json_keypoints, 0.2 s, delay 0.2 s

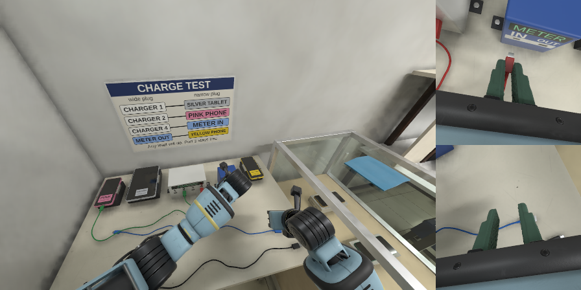R 395 -211 105, 58 0 -81, 0 -100 0, 29. L 533 -39 67, 51 11 -86, 22 -97 0, 11. Base. Camera 107 0 632, 81 0 -59, 0 -100 0
{"right": {"points": [325.7, -211.1, 202.7, 395.4, -186.6, 105.0, 395.5, -235.3, 105.1]}, "left": {"points": [472.4, -53.1, 169.4, 536.5, -54.6, 66.8, 529.6, -24.3, 66.7]}, "base": [0.0, 0.0, 0.000]}

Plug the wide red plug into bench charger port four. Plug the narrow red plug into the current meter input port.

{"right": {"points": [325.8, -210.9, 202.8, 395.6, -186.4, 105.2, 395.7, -235.1, 105.2]}, "left": {"points": [491.0, -53.5, 162.6, 553.5, -49.9, 59.8, 549.1, -30.4, 59.7]}}
